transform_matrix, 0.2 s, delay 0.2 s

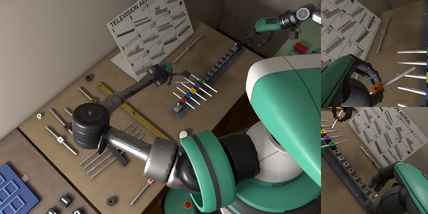R 505 -270 987, 5 7 -100, 62 78 8, 24, tips 15 28 124, 24 67 125, 6 66 125, -10 40 66, -21 39 60. L 506 115 889, -2 -13 -99, -93 37 -3, 13, tips 15 -33 124, 24 -61 125, 7 -60 125, -10 -42 56, -22 -42 51. Base. Camera -100 360 1835, 46 -16 -87, -33 -95 0
right matrix: -0.782 0.621 0.047 0.505 0.623 0.779 0.066 -0.270 0.005 0.081 -0.997 0.987; gripper: 0.024; thumb: 0.015 0.028 0.124; index: 0.024 0.067 0.125; middle: 0.006 0.066 0.125; ring: -0.010 0.040 0.066; little: -0.021 0.039 0.060
left matrix: -0.370 -0.929 -0.024 0.506 -0.919 0.370 -0.133 0.115 0.133 -0.027 -0.991 0.889; gripper: 0.013; thumb: 0.015 -0.033 0.124; index: 0.024 -0.061 0.125; middle: 0.007 -0.060 0.125; ring: -0.010 -0.042 0.056; little: -0.022 -0.042 0.051
base: 0.000 0.000 0.000

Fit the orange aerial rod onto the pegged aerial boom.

right matrix: -0.782 0.621 0.047 0.506 0.623 0.779 0.067 -0.270 0.005 0.082 -0.997 0.987; gripper: 0.023; thumb: 0.015 0.029 0.124
left matrix: -0.813 -0.574 -0.096 0.499 -0.565 0.818 -0.107 0.014 0.140 -0.032 -0.990 0.894; gripper: 0.000; thumb: 0.017 -0.049 0.118; index: 0.023 -0.053 0.122; middle: 0.006 -0.054 0.122; ring: -0.010 -0.042 0.057
